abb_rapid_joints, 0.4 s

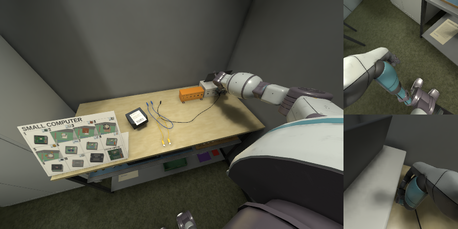R joints 50 69 -48 71 39 -73 127, 636 -822 833, 32 -3 -95, -36 -93 -9, 0, tips 26 44 134, 27 70 136, 9 56 78. L joints -36 14 -1 132 -1 -75 77, 138 238 651, -18 -44 -88, -40 -79 47, 119, tips 21 14 152, 30 -130 154, 6 -130 154. Torso joints 524. Base. Head -31 49. Camera 149 -40 1495, 56 -33 -75, -51 -86 0
T_ROB_R: MoveAbsJ [50.2,68.7,-48.0,71.4,39.2,-72.7,126.8], vmax, fine, tool0;
T_ROB_R: g_MoveTo 0.0;
T_ROB_R: Set_thumb [26.1,44.2,133.7];
T_ROB_R: Set_index [27.1,69.5,135.8];
T_ROB_R: Set_middle [8.6,56.4,78.4];
T_ROB_L: MoveAbsJ [-35.9,14.1,-1.4,131.8,-0.6,-74.6,77.0], vmax, fine, tool0;
T_ROB_L: g_MoveTo 119.0;
T_ROB_L: Set_thumb [21.4,13.5,151.9];
T_ROB_L: Set_index [29.9,-129.6,153.6];
T_ROB_L: Set_middle [5.8,-130.1,154.5];
Set_torso [523.7];
Set_base [0.0,0.0,0.0];
Set_head [-30.7,49.0];

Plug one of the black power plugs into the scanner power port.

T_ROB_R: MoveAbsJ [49.3,69.5,-47.9,72.6,39.5,-72.7,127.5], vmax, fine, tool0;
T_ROB_R: g_MoveTo 0.5;
T_ROB_R: Set_thumb [26.3,49.2,130.6];
T_ROB_R: Set_index [28.1,63.5,132.8];
T_ROB_R: Set_middle [8.6,56.4,78.3];
T_ROB_L: Set_index [29.9,-129.5,153.6];
T_ROB_L: Set_middle [5.8,-130.0,154.5];
Set_base [0.1,0.0,0.0];
